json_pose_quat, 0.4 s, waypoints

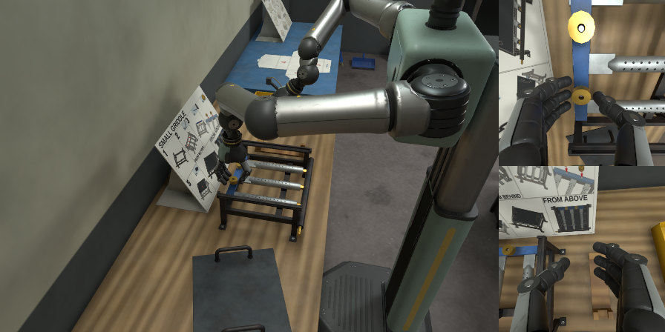R 515 -249 193, 61 0 -79, 2 -100 1, 37, tips 0 -28 145, 23 26 147, 0 27 147, -23 26 147. L 567 45 111, 0 1 -100, -100 7 0, 33, tips 0 27 145, 23 -24 146, 0 -24 147, -23 -24 146. Base. Camera 286 985 933, 18 -76 -62, -97 -23 -1
{"right": {"position": [0.515, -0.249, 0.193], "rotation": [0.002, 0.946, 0.010, 0.324], "gripper": 0.037, "thumb": [0.000, -0.028, 0.145], "index": [0.023, 0.026, 0.147], "middle": [0.000, 0.027, 0.147], "ring": [-0.023, 0.026, 0.147]}, "left": {"position": [0.567, 0.045, 0.111], "rotation": [0.001, -0.683, 0.731, 0.004], "gripper": 0.033, "thumb": [0.000, 0.027, 0.145], "index": [0.023, -0.024, 0.146], "middle": [0.000, -0.024, 0.147], "ring": [-0.023, -0.024, 0.146]}, "base": [0.000, 0.000, 0.000]}

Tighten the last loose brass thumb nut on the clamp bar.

{"right": {"position": [0.516, -0.249, 0.193], "index": [0.023, 0.025, 0.146], "middle": [0.000, 0.026, 0.147]}, "left": {"rotation": [0.001, -0.682, 0.731, 0.004], "gripper": 0.023, "thumb": [0.000, 0.020, 0.145], "index": [0.023, -0.020, 0.146], "middle": [0.000, -0.021, 0.147], "ring": [-0.023, -0.018, 0.146]}}
